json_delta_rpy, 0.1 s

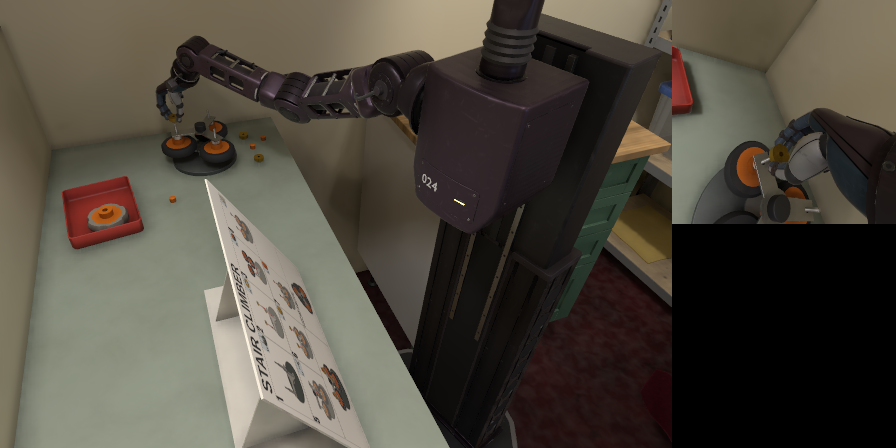R 267 -755 137, 0 0 -100, 38 -92 0, 19, tips 13 23 104, 20 55 105, 6 55 105, -8 35 48, -18 34 43. Base. Camera 629 371 746, -47 -60 -65, -80 61 2

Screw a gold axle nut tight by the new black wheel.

{"arm": {"position": {"x": 1.0, "y": -0.6, "z": -2.1}, "grip": 0.06}}
